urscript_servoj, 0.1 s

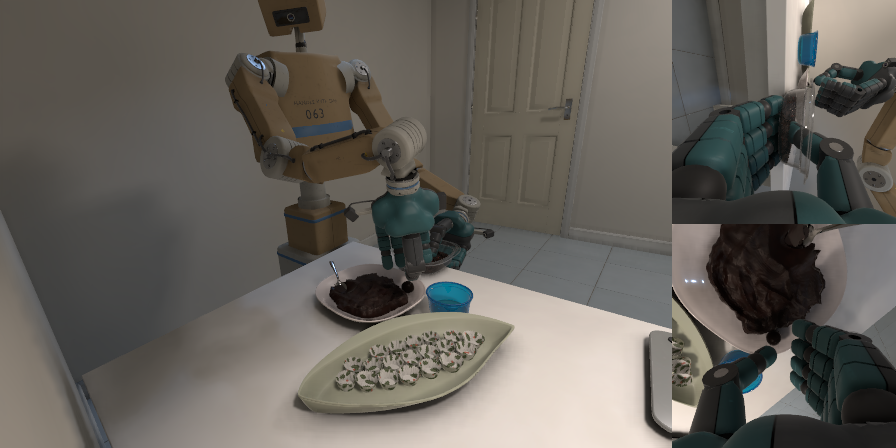R joints 45 23 59 35 -107 -130, 616 -284 79, -8 23 -97, -70 68 22, 20, tips 0 -24 179, 43 21 183, 14 21 183, -14 21 183, -43 21 183. L joints 34 0 36 87 -72 70, 563 -85 5, 10 -97 -21, 3 -20 98, 0, tips 0 12 180, 43 -10 184, 14 -10 184, -14 -10 184, -43 -10 184. Torso joints 520. Camera 971 -837 403, -68 66 -33, 72 69 -8
servoj([0.7830, 0.3937, 1.0285, 0.6171, -1.8660, -2.2666]) # right
rq_move(222) # right
set_thumb([0.000, -0.024, 0.179]) # right
set_index([0.043, 0.021, 0.183]) # right
set_middle([0.014, 0.021, 0.183]) # right
set_ring([-0.014, 0.021, 0.183]) # right
set_little([-0.043, 0.021, 0.183]) # right
servoj([0.5860, -0.0071, 0.6354, 1.5155, -1.2549, 1.2184]) # left
rq_move(255) # left
set_thumb([0.000, 0.012, 0.180]) # left
set_index([0.043, -0.010, 0.184]) # left
set_middle([0.014, -0.010, 0.184]) # left
set_ring([-0.014, -0.010, 0.184]) # left
set_little([-0.043, -0.010, 0.184]) # left
set_torso([0.520])

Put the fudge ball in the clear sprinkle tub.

servoj([0.7880, 0.3993, 1.0055, 0.6281, -1.8597, -2.2588]) # right
rq_move(213) # right
set_thumb([0.000, -0.027, 0.181]) # right
set_index([0.043, 0.024, 0.183]) # right
set_middle([0.014, 0.024, 0.183]) # right
set_ring([-0.014, 0.024, 0.183]) # right
set_little([-0.043, 0.024, 0.183]) # right
servoj([0.5861, -0.0070, 0.6349, 1.5168, -1.2555, 1.2176]) # left
rq_move(254) # left
set_thumb([0.000, 0.000, 0.175]) # left
set_index([0.043, -0.004, 0.182]) # left
set_middle([0.014, -0.004, 0.182]) # left
set_ring([-0.014, -0.004, 0.182]) # left
set_little([-0.043, -0.004, 0.182]) # left
